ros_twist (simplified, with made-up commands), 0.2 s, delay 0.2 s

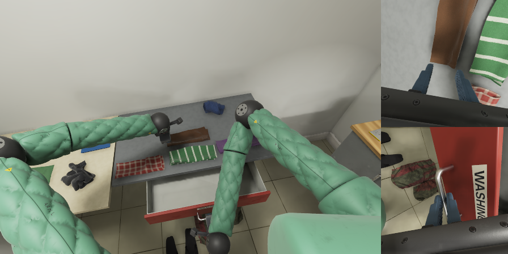R 405 52 666, 65 -9 -76, 75 -9 65, 10. L 798 143 856, 37 -9 -93, -92 9 -38, 45. Base. Camera 145 148 1645, 64 -13 -75, -28 -96 -7

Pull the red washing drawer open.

right_twist: {linear: {x: -0.026, y: 0.004, z: 0.000}, angular: {x: 0.04, y: 0.07, z: 0.00}}
right_gripper: {position: 0.005}
left_twist: {linear: {x: 0.000, y: 0.000, z: 0.000}, angular: {x: 0.00, y: 0.00, z: 0.00}}
left_gripper: {position: 0.045}
cmd_vel: {linear: {x: 0.000, y: 0.000}, angular: {z: 0.00}}
